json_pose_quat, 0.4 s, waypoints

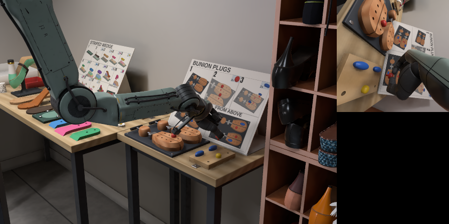R 691 -176 75, 52 -48 -70, 67 74 -1, 4, tips 22 38 129, 25 68 131, 8 53 80, -13 50 71. Camera -414 -841 597, 73 60 -32, 63 -78 -1
{"arm": {"position": [0.691, -0.176, 0.075], "rotation": [0.357, 0.332, 0.861, -0.142], "gripper": 0.004, "thumb": [0.022, 0.038, 0.129], "index": [0.025, 0.068, 0.131], "middle": [0.008, 0.053, 0.080], "ring": [-0.013, 0.050, 0.071]}}

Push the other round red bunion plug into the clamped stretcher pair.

{"arm": {"position": [0.703, -0.032, 0.088], "rotation": [0.381, 0.111, 0.917, -0.044], "gripper": 0.000, "thumb": [0.023, 0.042, 0.127], "index": [0.025, 0.064, 0.129]}}
